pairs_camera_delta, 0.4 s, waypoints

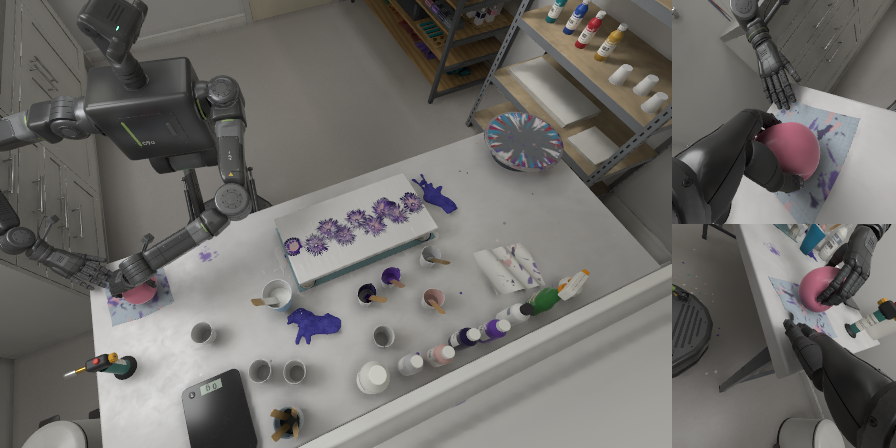R -851 162 1170, 3 49 87, 94 28 -19, 29, tips 56 104 74, 26 143 97, 4 154 102, -17 145 98, -40 123 85. L -631 194 1075, -1 47 88, 100 4 -1, 72, tips 16 -2 124, 21 -89 125, 4 -90 125, -12 -86 122, -28 -85 109. Base. Camera 1097, 0 -46 -89

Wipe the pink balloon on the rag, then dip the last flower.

R: position x=-4 y=-1 z=+5 rotation rx=+1.1 ry=-1.5 rz=+0.8 grip=-15 index index_x=+0 index_y=+0 index_z=+0 middle middle_x=+0 middle_y=-13 middle_z=+13 ring ring_x=+0 ring_y=+0 ring_z=+0 little little_x=+0 little_y=+0 little_z=+0 | L: position x=-17 y=-14 z=-18 rotation rx=+0.2 ry=+0.5 rz=-0.3 grip=-15 thumb thumb_x=+0 thumb_y=-6 thumb_z=+1 index index_x=+0 index_y=+4 index_z=+1 middle middle_x=+0 middle_y=+2 middle_z=+0 ring ring_x=+0 ring_y=+3 ring_z=+0 | base forward=+0 left=+0 turn_left=+0.0
